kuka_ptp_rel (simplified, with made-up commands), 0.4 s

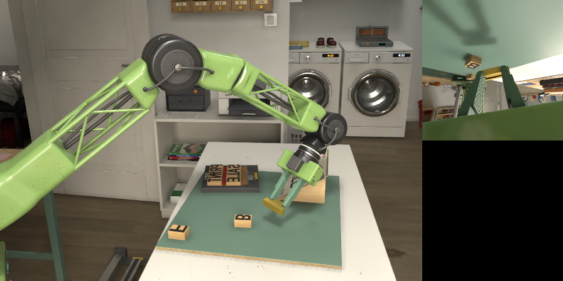R joints 6 51 72 -9 97 -27, 875 -121 77, -65 -9 -75, 33 -93 -17, 31. Torso joints 551. Base. Camera 283 -1084 651, 37 87 -33, 92 -40 -3

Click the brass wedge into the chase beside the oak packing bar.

PTP_REL {A1 -3.10, A2 0.93, A3 -2.95, A4 8.31, A5 1.49, A6 -32.39}
GRIP(0.0)
